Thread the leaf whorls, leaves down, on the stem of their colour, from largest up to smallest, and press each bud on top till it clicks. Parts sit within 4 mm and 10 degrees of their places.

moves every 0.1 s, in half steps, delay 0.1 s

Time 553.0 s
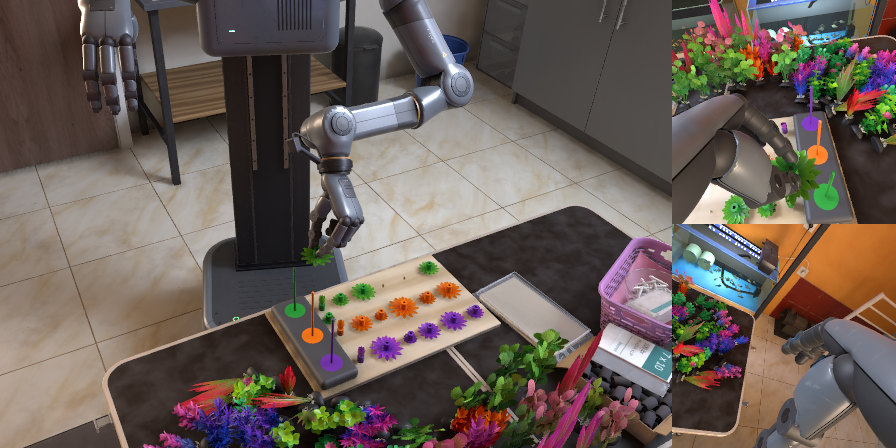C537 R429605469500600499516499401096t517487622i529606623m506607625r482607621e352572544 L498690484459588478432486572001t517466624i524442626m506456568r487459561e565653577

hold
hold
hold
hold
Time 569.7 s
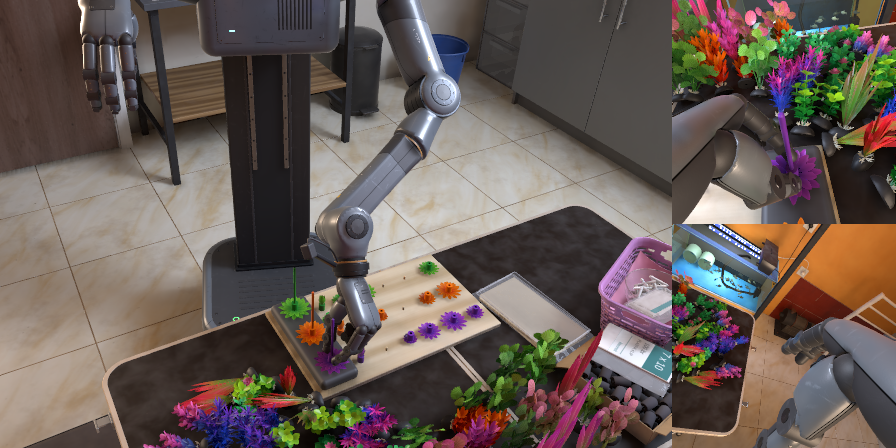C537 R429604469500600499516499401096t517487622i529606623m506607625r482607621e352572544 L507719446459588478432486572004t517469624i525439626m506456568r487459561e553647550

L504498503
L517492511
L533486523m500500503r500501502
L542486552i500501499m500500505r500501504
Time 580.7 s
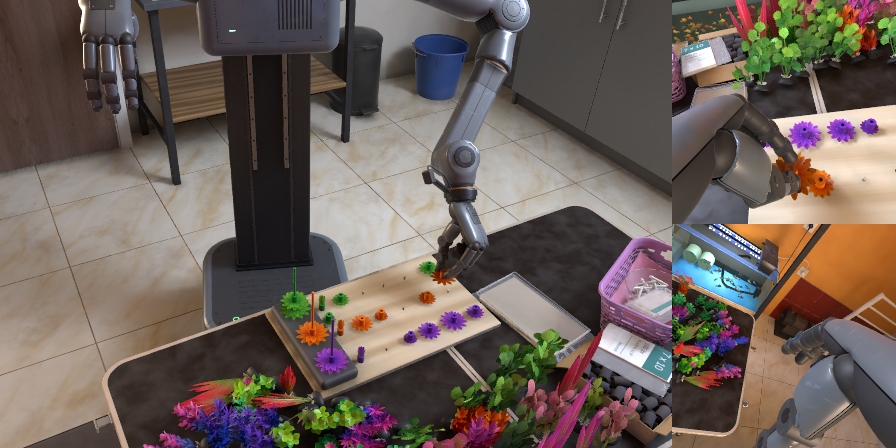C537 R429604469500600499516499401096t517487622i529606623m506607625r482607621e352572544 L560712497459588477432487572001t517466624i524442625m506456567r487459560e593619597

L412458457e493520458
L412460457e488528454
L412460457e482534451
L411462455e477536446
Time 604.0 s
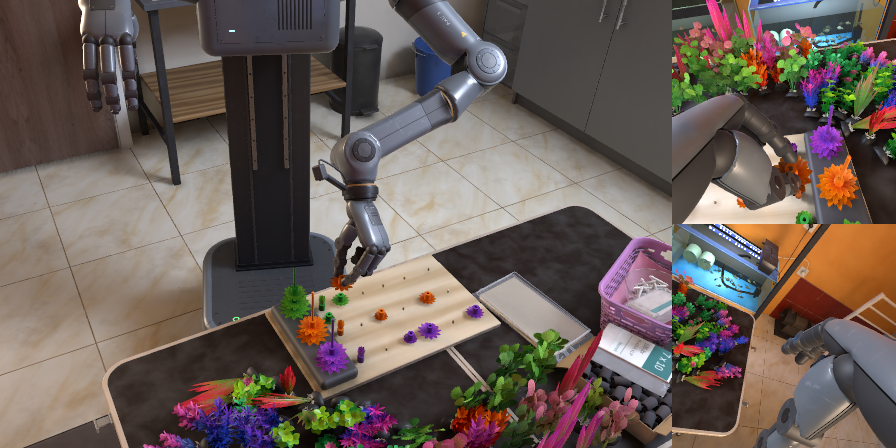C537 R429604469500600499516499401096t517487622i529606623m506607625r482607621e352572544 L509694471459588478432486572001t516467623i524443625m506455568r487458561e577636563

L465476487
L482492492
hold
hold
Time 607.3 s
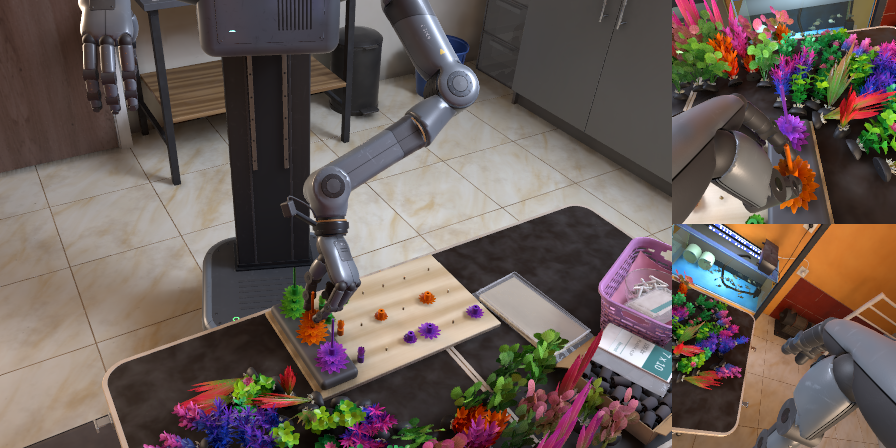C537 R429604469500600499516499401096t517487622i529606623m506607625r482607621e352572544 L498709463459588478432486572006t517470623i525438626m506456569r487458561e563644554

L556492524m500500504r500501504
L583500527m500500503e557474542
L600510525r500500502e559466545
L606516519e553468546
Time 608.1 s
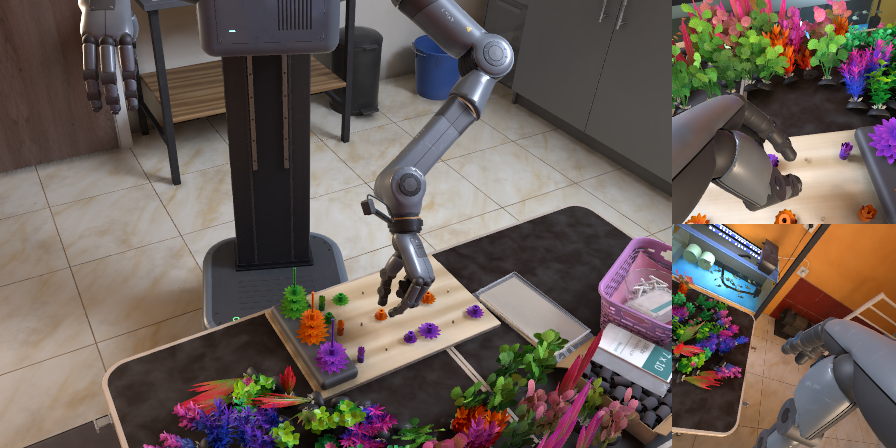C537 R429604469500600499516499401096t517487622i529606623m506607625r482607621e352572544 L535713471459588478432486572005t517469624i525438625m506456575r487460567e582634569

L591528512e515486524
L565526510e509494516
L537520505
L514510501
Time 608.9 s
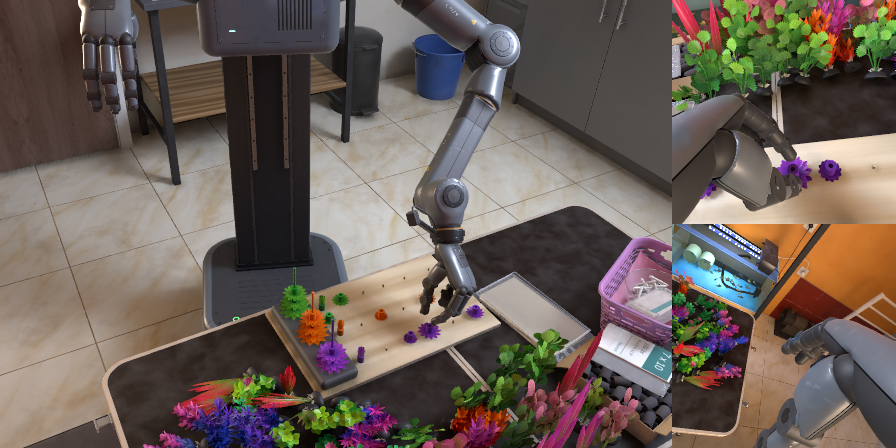C537 R429604469500600499516499401096t517487622i529606623m506607625r482607621e352572544 L553720473459588478432486572005t517469624i525438625m506456575r487459567e585631575

L504526491
L501520497t500497500i500502500
L500512500t500494500i499504500
hold
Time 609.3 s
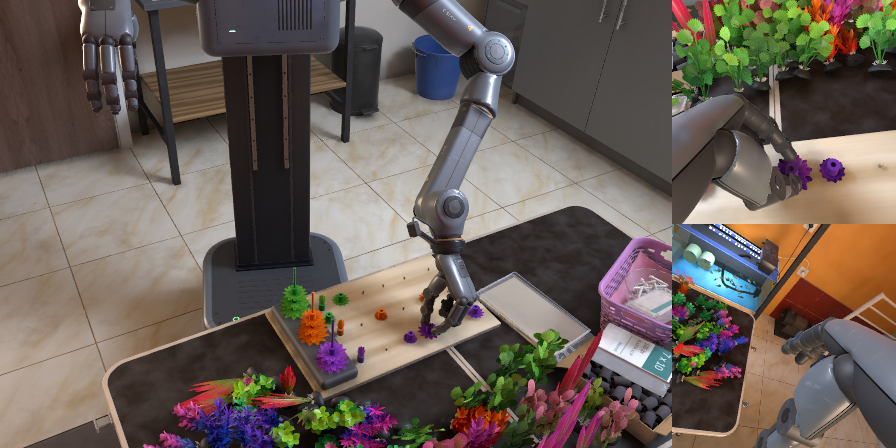C537 R429604469500600499516499401096t517487622i529606623m506607625r482607621e352572544 L554725471459588478432486572004t517468624i525439625m506456575r487459567e583634574

Lt500499499i499504500
Lt501496499i500502500
Lt501492498i500505498m500500498r500500498
Lt501489497i499507497m500500497r500500497
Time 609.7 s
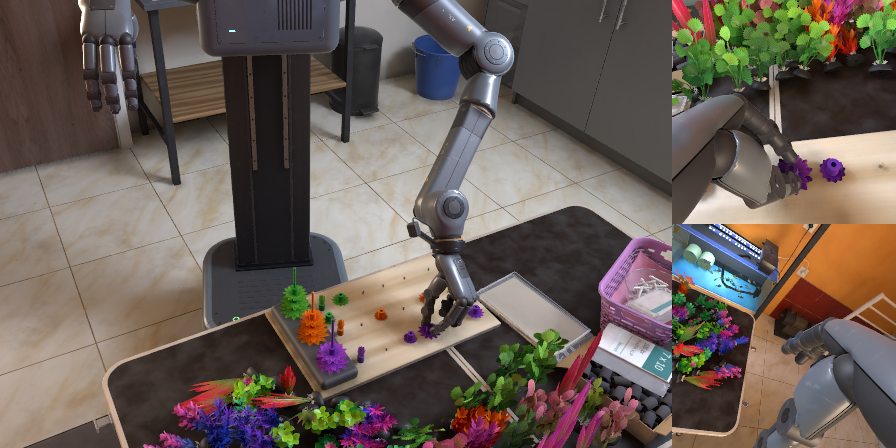C537 R429604469500600499516499401096t517487622i529606623m506607625r482607621e352572544 L554725471459588477432486572001t517467624i524442625m506456575r487459567e583635574

L501500502
L500488500m500500497r500500497
L499472498m500500497r500500497
L495452496
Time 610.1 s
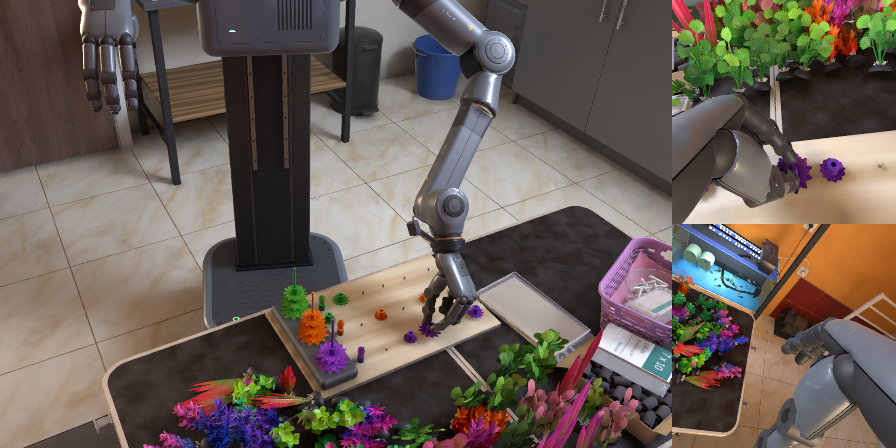C537 R429604469500600499516499401096t517487622i529606623m506607625r482607621e352572544 L554723472459588478432486572000t516465623i524442625m506456571r487459563e583634574

L484440493t502492498i499508497m500500497r500500497e519464494
L460434481e512468480
L435434469m500500497r500499497
L423438465
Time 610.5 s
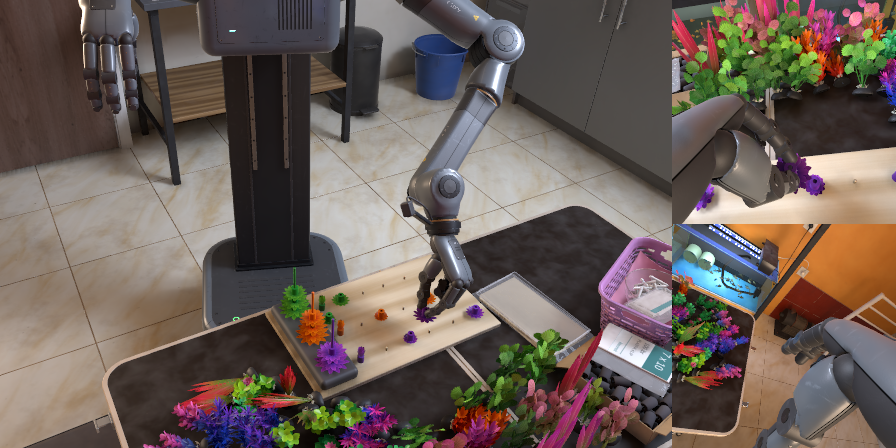C537 R429604469500600499516499401096t517487622i529606623m506607625r482607621e352572544 L548710469459588477431487572000t516465623i524442624m506456568r487459560e586628572

L418440463t503491498m500500497r500499498
L415442462e479500450
L415446462e474500444
L414452460t502494498i500505498m500499499r500499500
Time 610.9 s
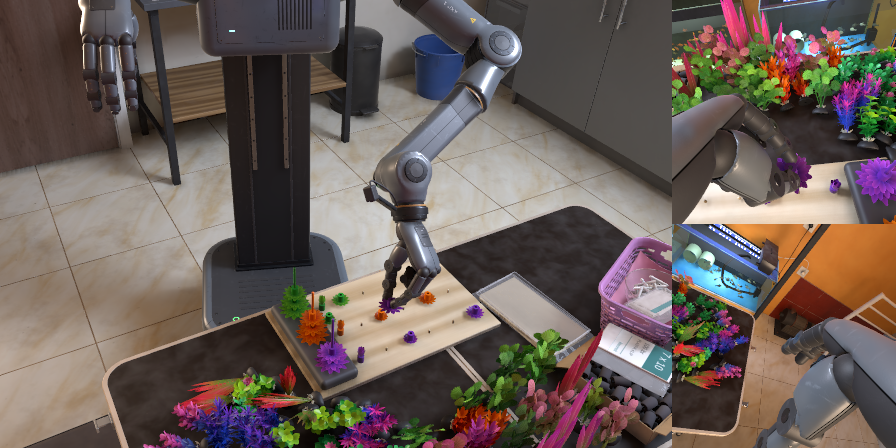C537 R429604469500600499516499401096t517487622i529606623m506607625r482607621e352572544 L530698461459588477432486572000t516465624i524442624m506456564r487458557e583628563

L417458461t502495499i500503499m500500501r500500501
L435468469i500504499m500500503r500500502
L454480479t501496499r500501503
L476490490m500500503
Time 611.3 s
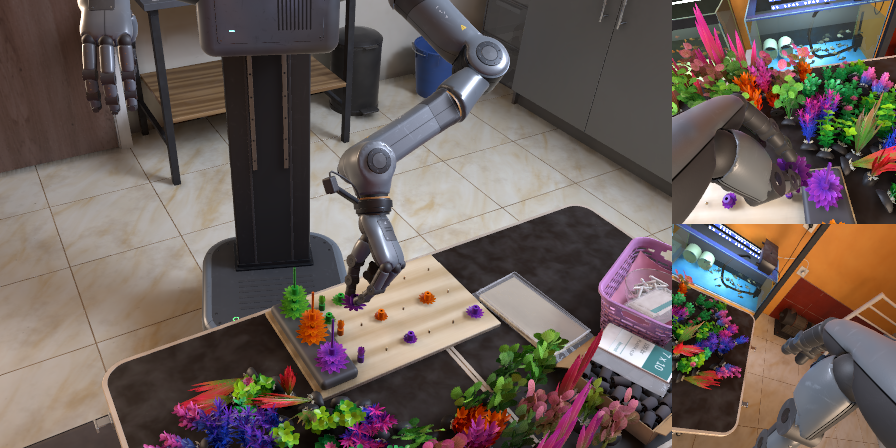C537 R429604469500600499516499401096t517487622i529606623m506607625r482607621e352572544 L514690454459588478432486572000t517465624i525441625m506456566r487458559e575629552

hold
hold
hold
hold
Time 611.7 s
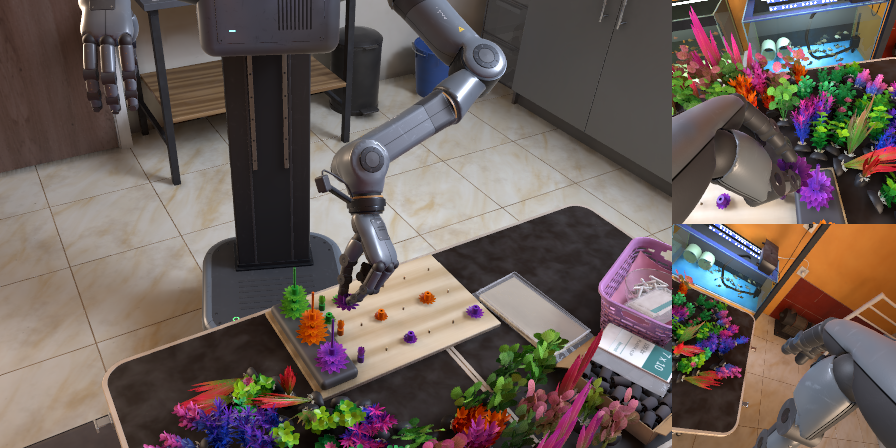C537 R429604469500600499516499401096t517487622i529606623m506607625r482607621e352572544 L513689453459588478432486572000t517465624i525441625m506456568r487459560e573630550

L484502484e486498483
L471504468
L471504468
L479508479
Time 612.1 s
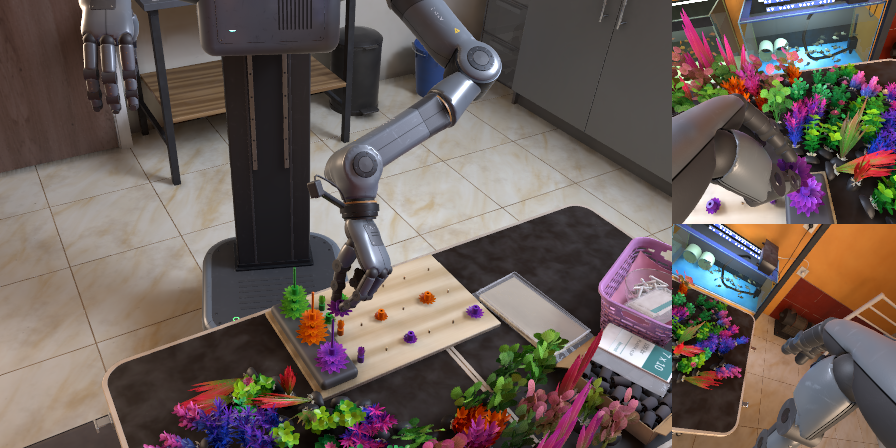C537 R429604469500600499516499401096t517487622i529606623m506607625r482607621e352572544 L509690449459588478432486572000t517465624i525441625m506456568r487459560e570630547

L491508491
L499510498
L503512501
L500512500
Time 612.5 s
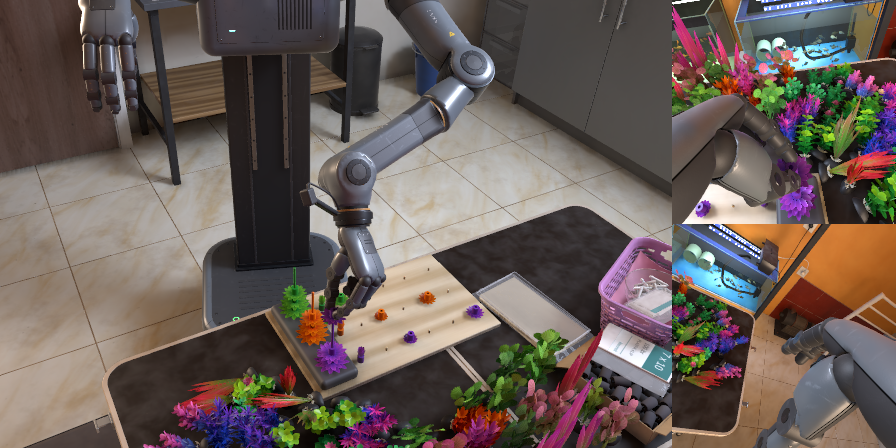C537 R429604469500600499516499401096t517487622i529606623m506607625r482607621e352572544 L507692447459588478432486572000t517465624i525441625m506456568r487459560e567631545

hold
L498502501
hold
hold
L500516500
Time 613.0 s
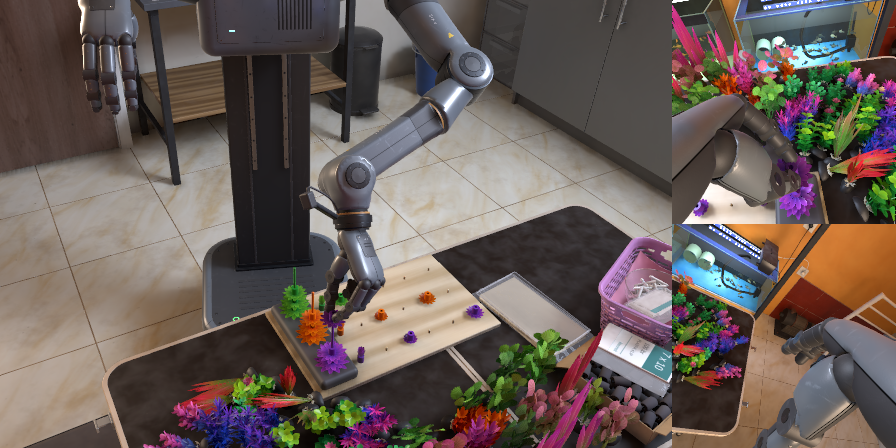C537 R429604469500600499516499401096t517487622i529606623m506607625r482607621e352572544 L507693447459588478432486572000t517465624i525441625m506456568r487459560e566632545

L500536500
L500552500
L500558500e482518501
L501552502e484514500
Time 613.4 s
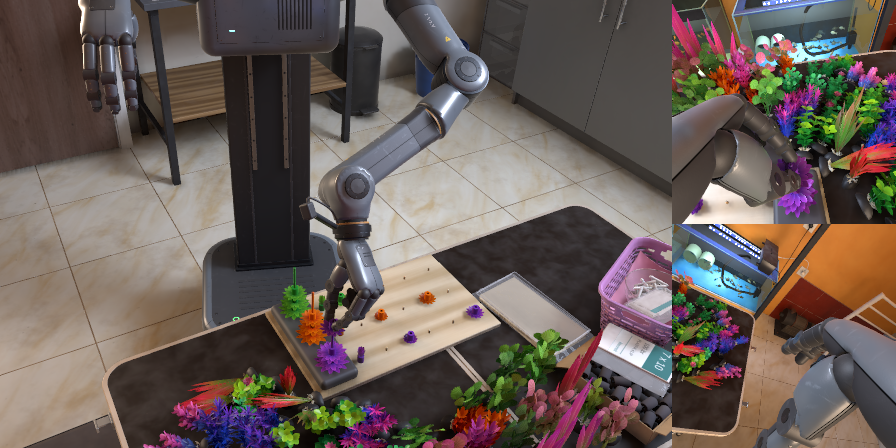C537 R429604469500600499516499401096t517487622i529606623m506607625r482607621e352572544 L507700447459588478432486572000t517465624i525441625m506456568r487459560e564635545

L501538502t500497499i500504499e488512502
L501522502t500499500i500501500
Lt500501500i500499500
L500502500t500501500i500499500
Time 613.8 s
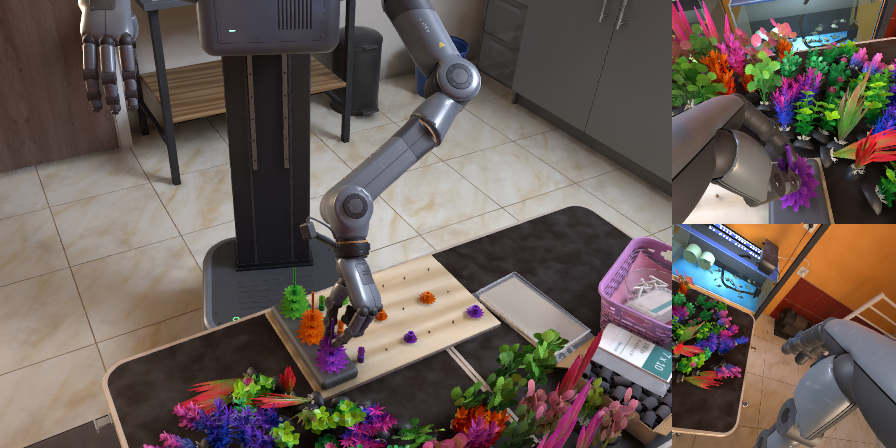C537 R429604469500600499516499401096t517487622i529606623m506607625r482607621e352572544 L507708447459588478432486572001t517466624i525441625m506456568r487459560e561638546

Lt500502500i500498500
Lt500503500i500498500
Li500498500
Lm500500501r500500501
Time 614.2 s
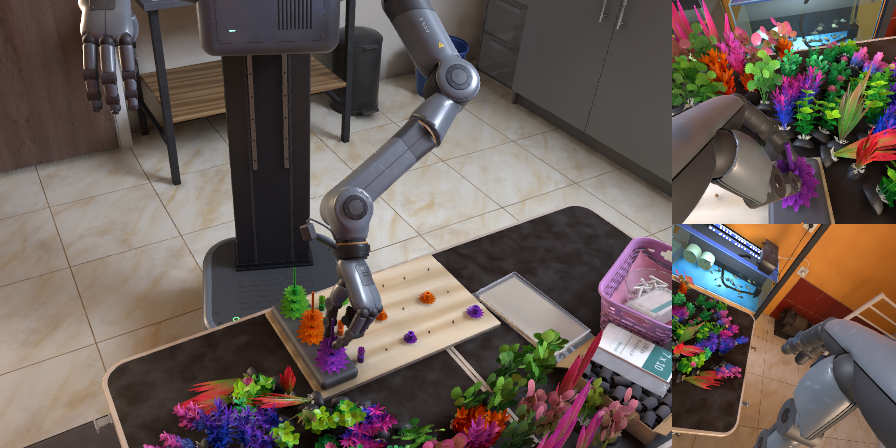C537 R429604469500600499516499401096t517487622i529606623m506607625r482607621e352572544 L507709447459588478432486572004t516468624i525439625m506456568r487459560e561638546

L503498501m500500504r500501503
L514494508m500500505r500501505
L529492520m500500504
L537498546m500500503r500500503
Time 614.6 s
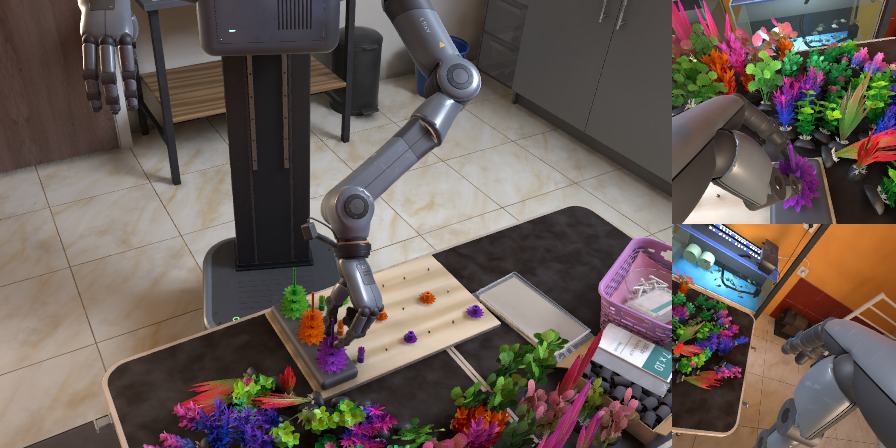C537 R429604469500600499516499401096t517487622i529606623m506607625r482607621e352572544 L508708447459588478432486572006t516469624i525438625m506456572r487460563e562637546

L533504573e554496552
L518512591r500500501e548500558
L500520596e536508560
L491526599e526512559
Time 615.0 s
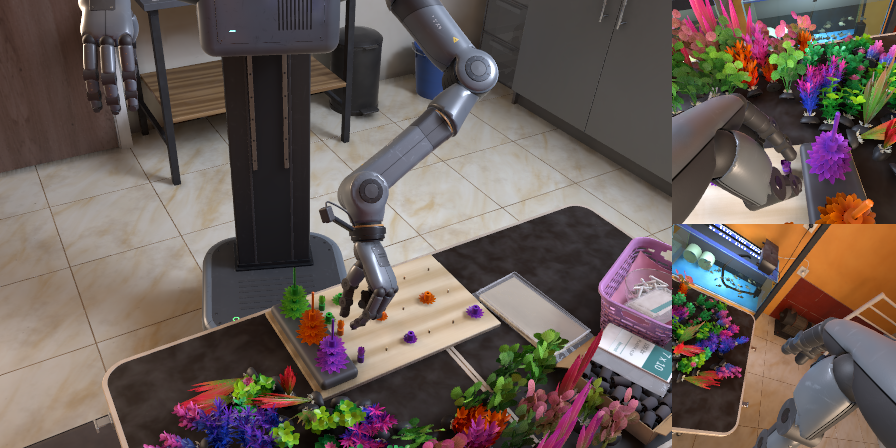C537 R429604469500600499516499401096t517487622i529606623m506607625r482607621e352572544 L515709461459588477432486572006t516469624i525438625m506456574r487460566e573637557

L485528597e520514557
L486530595e514514554
L487530589e510512552
L490528569
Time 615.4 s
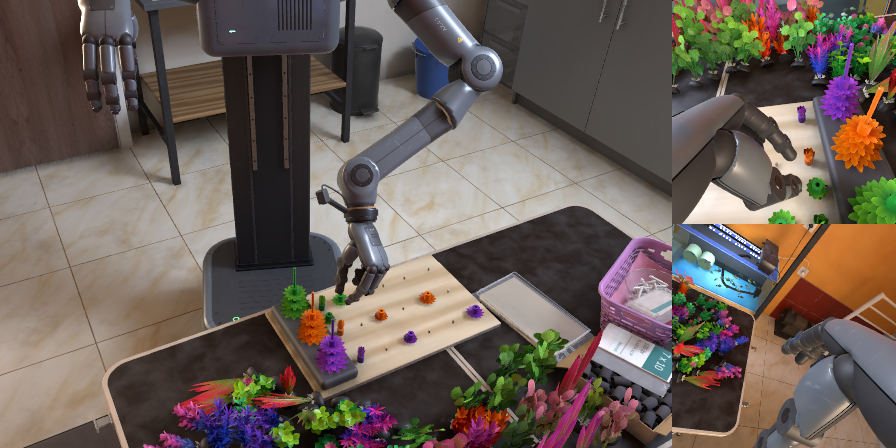C537 R429604469500600499516499401096t517487622i529606623m506607625r482607621e352572544 L512715482459588478431486572006t516469624i525438625m506456575r487460566e577640569

L493524545
L495514521
L499506507
hold
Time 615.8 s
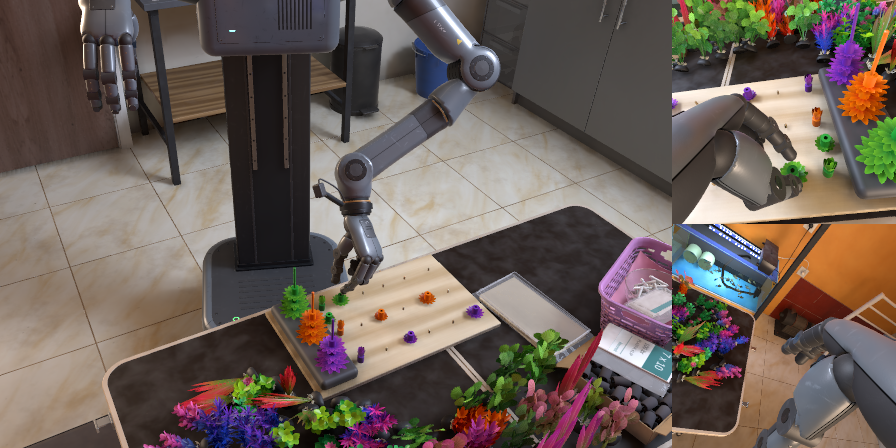C537 R429604469500600499516499401096t517487622i529606623m506607625r482607621e352572544 L511719493459588478432486572006t516469624i525438625m506456575r487460566e577642575

L500500500
L500500500
L502512495
L506524490
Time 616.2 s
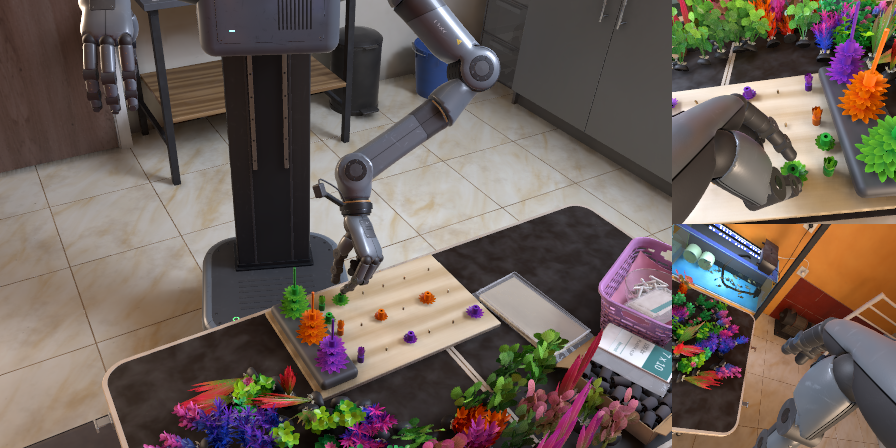C537 R429604469500600499516499401096t517487622i529606623m506607625r482607621e352572544 L511720493459588478432486572006t516469624i525438625m506456575r487460566e577642576

L504526491
L503520496t501496500i500503500
L500512500t500493500i499506500
hold
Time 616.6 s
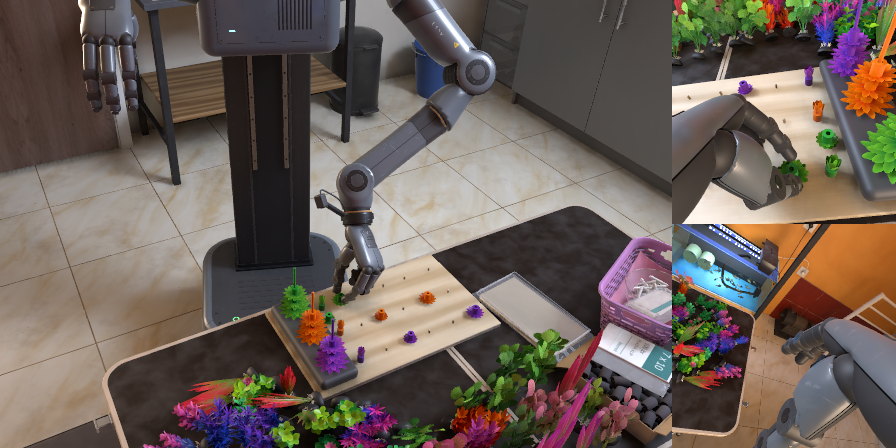C537 R429604469500600499516499401096t517487622i529606623m506607625r482607621e352572544 L511725492459588478432486572004t517468624i525439625m506456575r487460566e576644575

L500502500t500498499i500503499
Lt501495498i500505498
Lt502490497i500509497m500500497r500500497
hold
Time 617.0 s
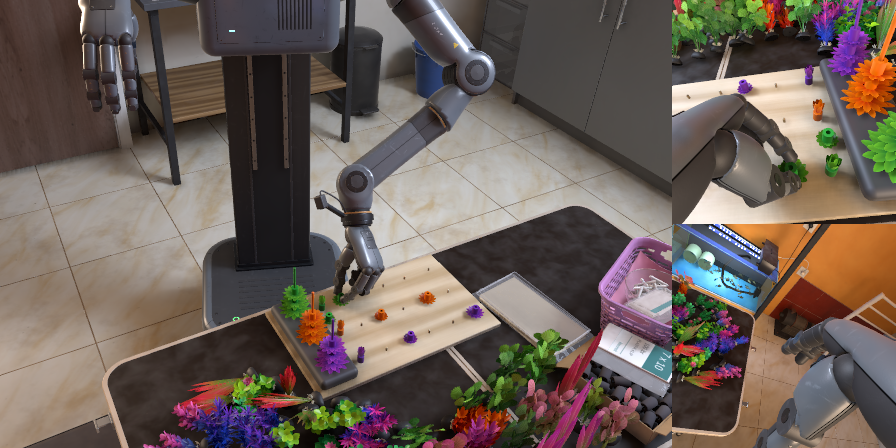C537 R429604469500600499516499401096t517487622i529606623m506607625r482607621e352572544 L511725491459588478432486572001t516466624i524442625m506456574r487460566e575644575

L501500502t502490497m500500497r500500497
L501490502m500500497r500500497e507492496
L500476500m500500497r500500497e511486496
L499460498e514482497
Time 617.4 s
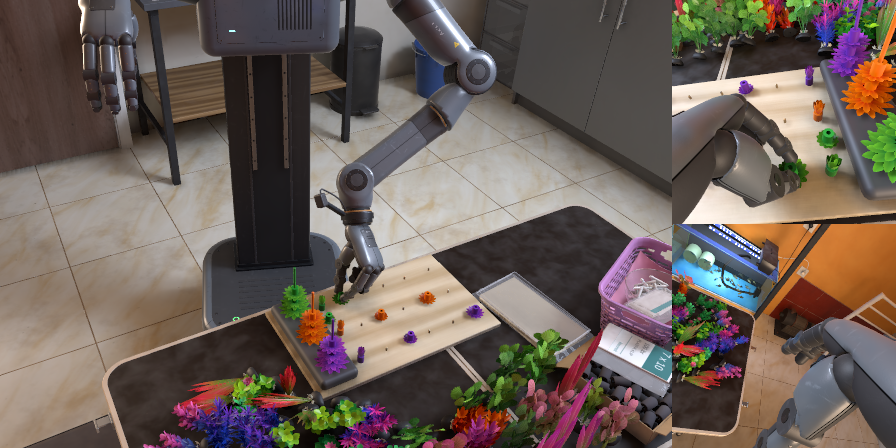C537 R429604469500600499516499401096t517487622i529606623m506607625r482607621e352572544 L512724492459588478431486572000t516465624i524442625m506456570r487460562e576643575

L496448497i499508497m500500497r500500497e516482496
L484432493e513482491
L473422488e507484480
L464418484m500500497r500499498e501488472
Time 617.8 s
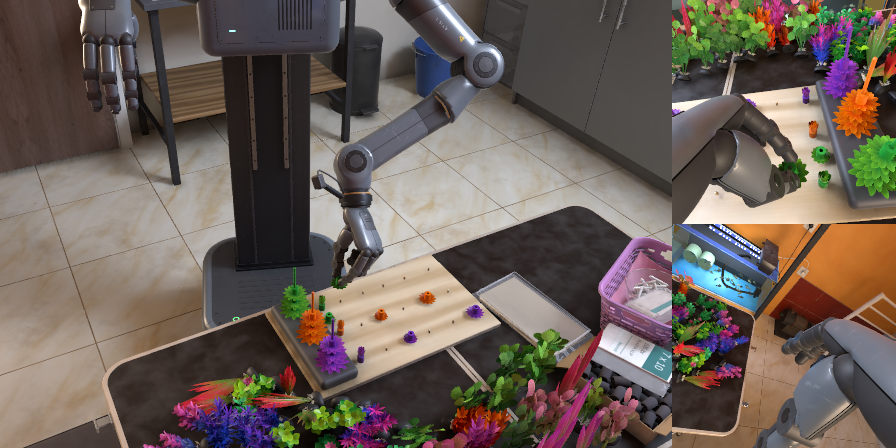C537 R429604469500600499516499401096t517487622i529606623m506607625r482607621e352572544 L509711491459588478432486572000t516465624i524442625m506456567r487460559e579640574

L456420483e493494467
L451424481e486498462
L451434481m500499498r500499499e478502460
L456454483e476506465
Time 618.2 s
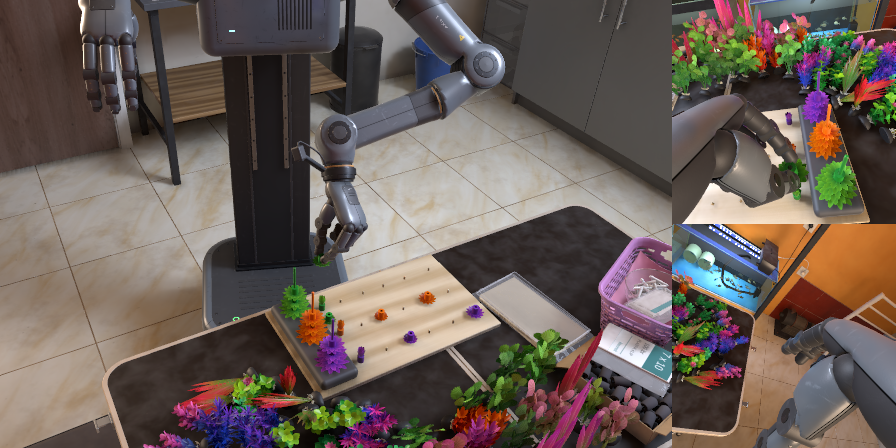C537 R429604469500600499516499401096t517487622i529606623m506607625r482607621e352572544 L500694487459588478432486572000t516465624i524442625m506456564r487459557e577638567

L464474485e478508473
L481490490
L494498497
hold
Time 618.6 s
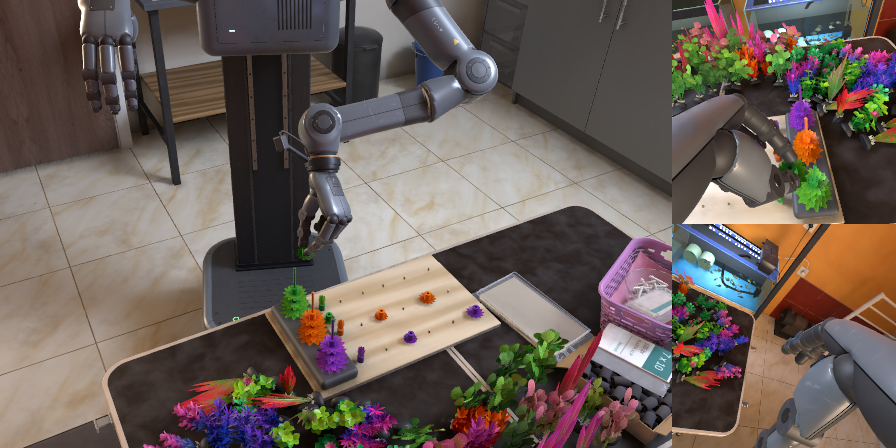C537 R429604469500600499516499401096t517487622i529606623m506607625r482607621e352572544 L494689485459588478432486572000t516465624i524442625m506455563r487458557e573639561

hold
L488502486
L477502471
L476504470t503491498r500499500
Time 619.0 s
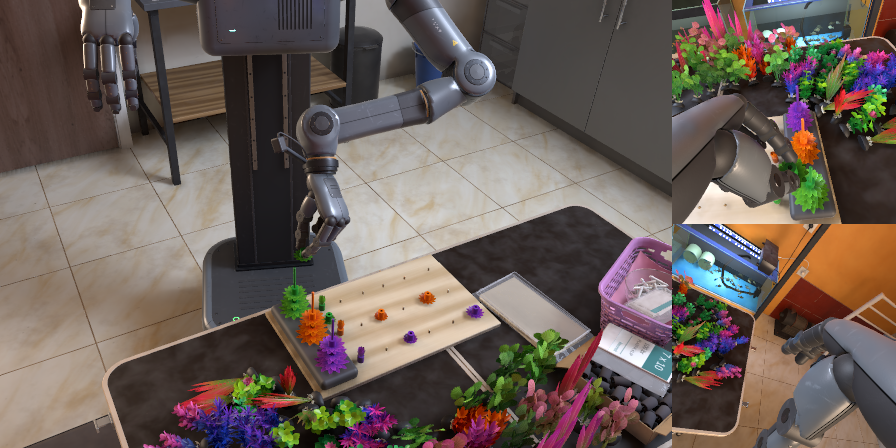C537 R429604469500600499516499401096t517487622i529606623m506607625r482607621e352572544 L492690483459588478432486572000t516465624i524442625m506455563r487458557e572640560

L484506479
L492508490
L499510498
L501512502
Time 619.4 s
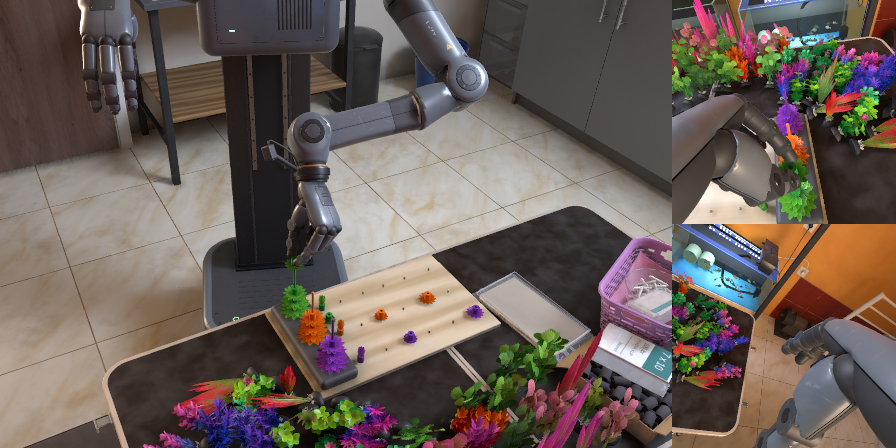C537 R429604469500600499516499401096t517487622i529606623m506607625r482607621e352572544 L489691479459588478432486572000t516465624i524442625m506455563r486457557e568641556

L498510501
L498506501
hold
hold
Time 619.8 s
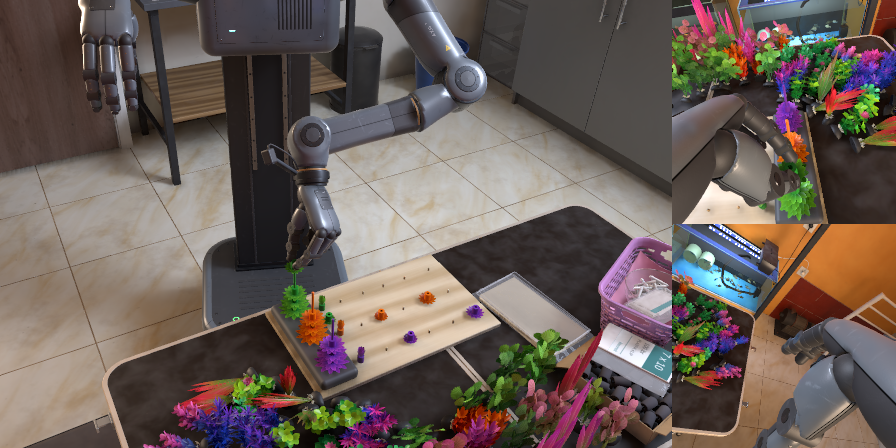C537 R429604469500600499516499401096t517487622i529606623m506607625r482607621e352572544 L489693479459588478432486572000t516465624i524442625m506455563r486457557e567642557

hold
L500522500e500502500
L500544500e495508503
L502550499e491512505
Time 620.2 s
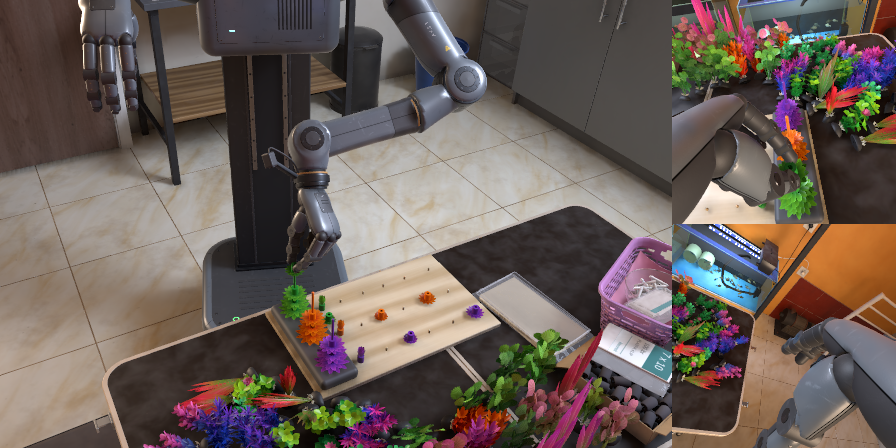C537 R429604469500600499516499401096t517487622i529606623m506607625r482607621e352572544 L489696479459588478432486572000t516465624i524442625m506455563r486457557e567642557

L502542499t503493498i499507498e492510507
L501526502t501498499i500502499e496506505
L501510502t500501500i500499500
L500502500i500499500
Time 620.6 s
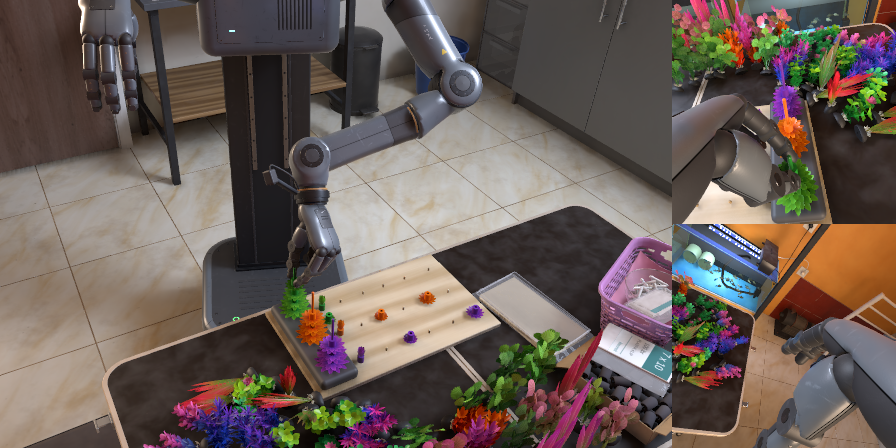C537 R429604469500600499516499401096t517487622i529606623m506607625r482607621e352572544 L489704479459588478432486572001t516466624i525441625m506455563r486457557e565644558

Lt500502500i500498500
Lt500502500i500498500
Lt500503500i500497500
Li500498500m500501503r500501502
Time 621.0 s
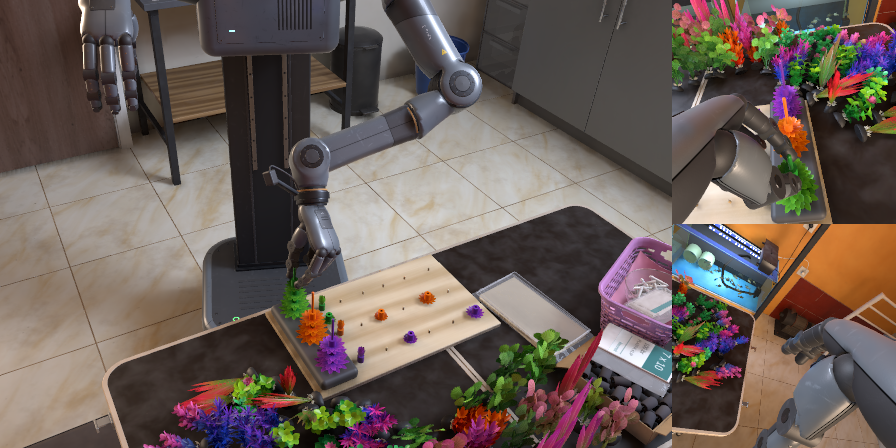C537 R429604469500600499516499401096t517487622i529606623m506607625r482607621e352572544 L489704479459588478432486572005t516468624i525439625m506455563r486457557e565644558

L501500502t500501500i500499500m500500506r500501505
L516496509m500500506r500501505
L538492520i500501500m500500506r500501505
L568496529t501499500m500500505r500501505e554474541
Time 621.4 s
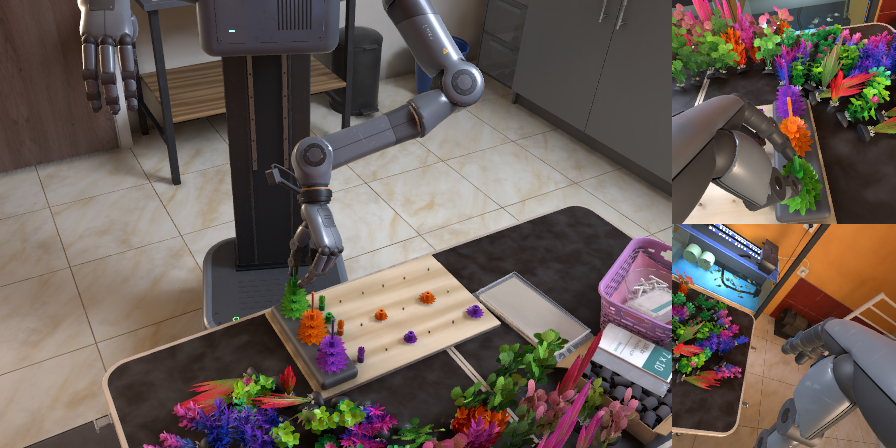C537 R429604469500600499516499401096t517487622i529606623m506607625r482607621e352572544 L491703480459588478432486572007t516470624i525438625m506455569r487458561e567644559

L591506532m500501505r500501504e566464553
L603516530r500501503e564458558
L606522526e557456558
L605524524e549456555
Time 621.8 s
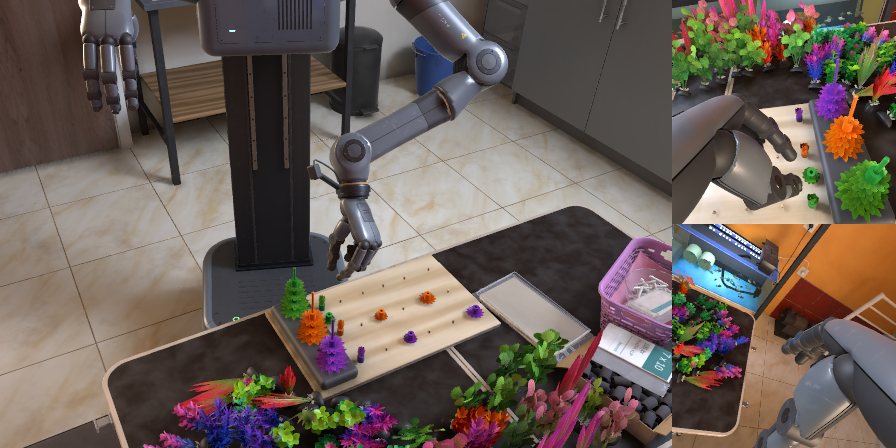C537 R429604469500600499516499401096t517487622i529606623m506607625r482607621e352572544 L511705487459588478432486572005t517469624i525438625m506456574r487460566e579637569

L605528524e541456550
L604530523e535458547
L606530522e529460544
L603534521e521466539
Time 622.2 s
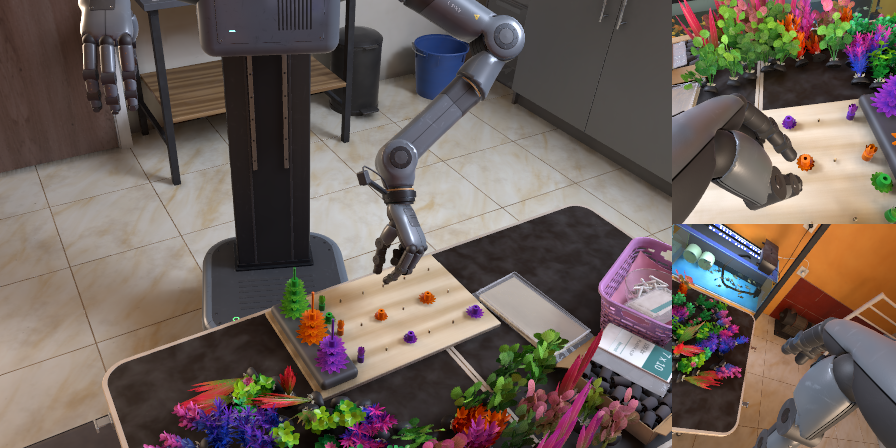C537 R429604469500600499516499401096t517487622i529606623m506607625r482607621e352572544 L534711491459588478432486572005t517469624i525438625m506456575r487460567e588628580

L598536521e514476533
L576534518e507488526
L552528512
L526516506
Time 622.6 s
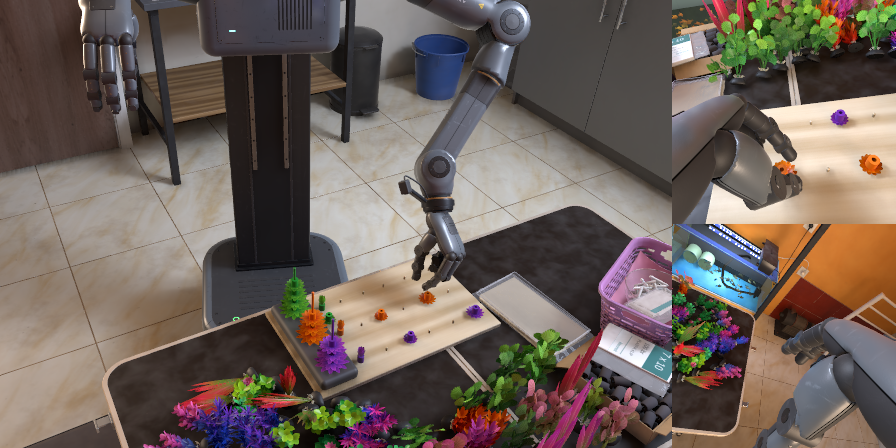C537 R429604469500600499516499401096t517487622i529606623m506607625r482607621e352572544 L552718495459588478432486572005t517469624i525438625m506456575r487460567e592622587

L508506502
hold
hold
hold
L503512494
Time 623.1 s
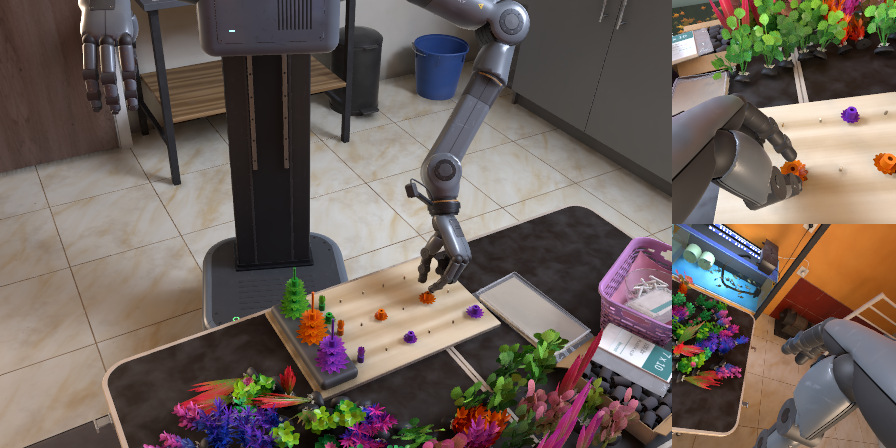C537 R429604469500600499516499401096t517487622i529606623m506607625r482607621e352572544 L554720496459588478432486572005t517469624i525438625m506456575r487460567e592623589

L506524490
L504524491
L503518496t500496500i500504500
L500512500t500494500i500506500
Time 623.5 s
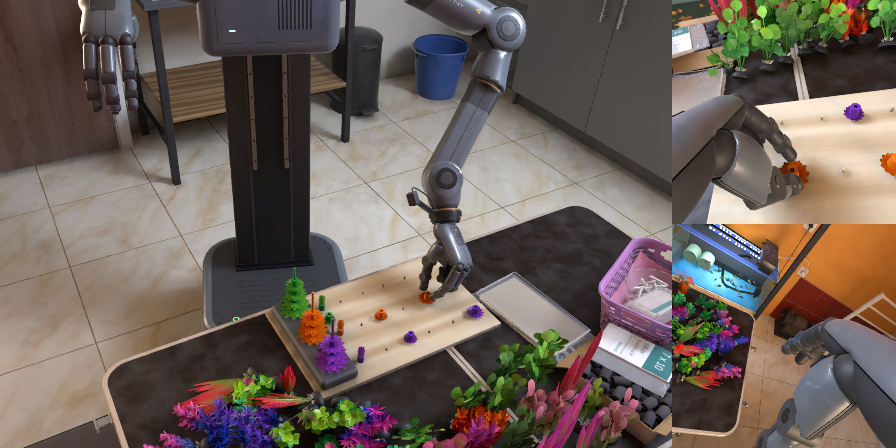C537 R429604469500600499516499401096t517487622i529606623m506607625r482607621e352572544 L555724494459588478432486572005t517469624i525439625m506456575r487460567e590626588

Lt500494500i500507500
L500502500t500497499i500503499
Lt501493497i500507497m500500499r500500499
Lt501490496i499509496m500500497r500500497
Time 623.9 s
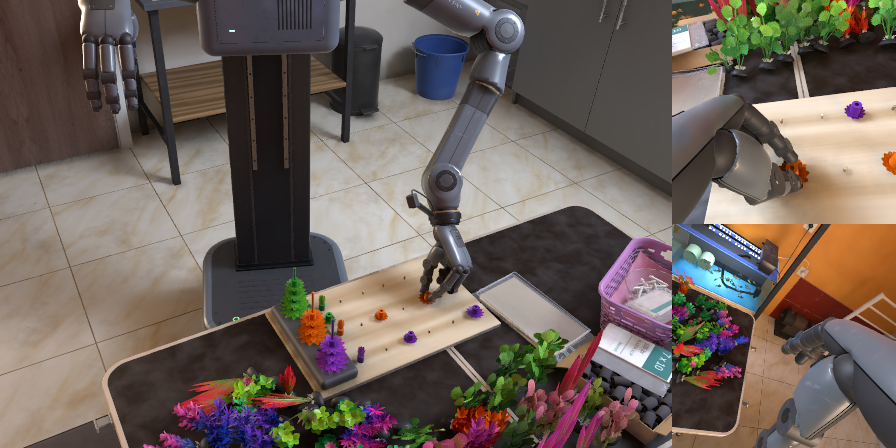C537 R429604469500600499516499401096t517487622i529606623m506607625r482607621e352572544 L555725494459588478432486572001t516467624i524442626m506456575r487460567e590627588

Lt501491497i499507497
L500500500t502490497m500500497r500500497
L500488500m500500497r500500497
L500472500t503492498m500500497r500500497
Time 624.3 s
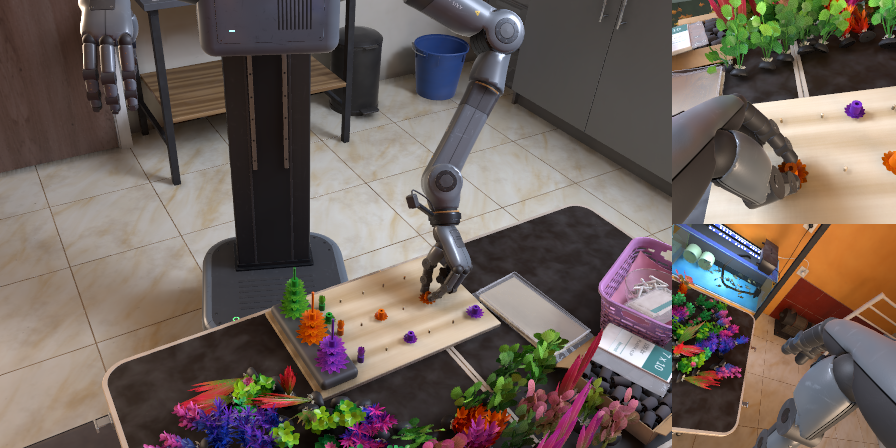C537 R429604469500600499516499401096t517487622i529606623m506607625r482607621e352572544 L555725494459588478432486572000t516466623i524442625m506456571r487460563e590627588

L494454497t503495499i500504499m500500497r500500497
L482442492m500500497r500499498e515462490
L456440478t502495499m500500499e510472476
L433442466r500499501e500490463
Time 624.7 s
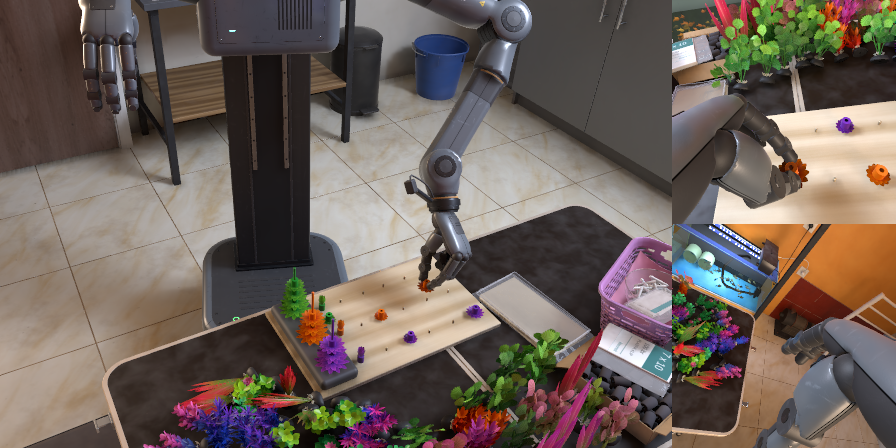C537 R429604469500600499516499401096t517487622i529606623m506607625r482607621e352572544 L553714493459588477431486571001t517466624i525442625m506456567r487459560e592621587

L418446459
L415450458
L413454459
L412456457e475524443
